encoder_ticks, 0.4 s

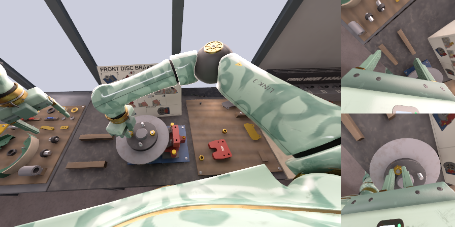R joints 96 -8 -106 84 117 -87 51, 376 111 133, 0 1 -100, 92 -40 0, 20. L joints 102 70 -98 109 125 -106 104, 430 368 220, 0 0 -100, 53 -85 0, 89. Torso joints 376. Base. Head -12 54. Camera 125 -15 575, 57 -12 -81, -21 -98 0
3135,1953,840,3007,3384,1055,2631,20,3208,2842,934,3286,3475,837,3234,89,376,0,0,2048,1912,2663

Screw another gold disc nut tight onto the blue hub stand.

3212,1924,757,3004,3449,1159,3200,0,3208,2843,934,3287,3475,837,3235,89,376,0,0,2048,1913,2663
